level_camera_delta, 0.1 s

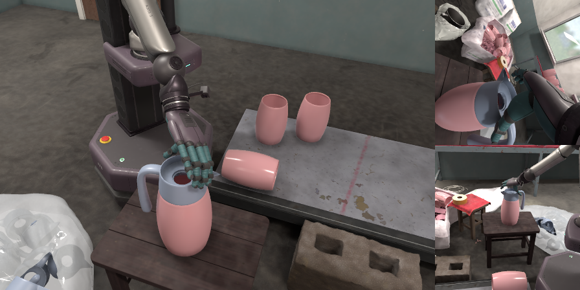R -58 557 548, -21 90 -37, 66 -15 -74, 96, tips 14 -29 114, 20 122 113, 3 119 117, -13 117 114, -29 115 94. Camera 1199, 2 66 75, 100 -3 0

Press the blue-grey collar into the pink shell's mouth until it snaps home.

R503479501500500501500t503500500i501501500m501504498r501506496l500504497
